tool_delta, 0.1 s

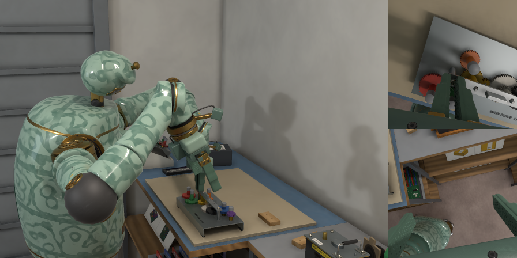R 29 364 1000, 39 91 14, 35 0 -94, 110. L 23 586 1506, 1 100 0, 47 0 -88, 8. Base. Camera 680, 0 24 97, 100 0 0

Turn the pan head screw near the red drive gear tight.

R500500500 L500500500500500556492 B500500500
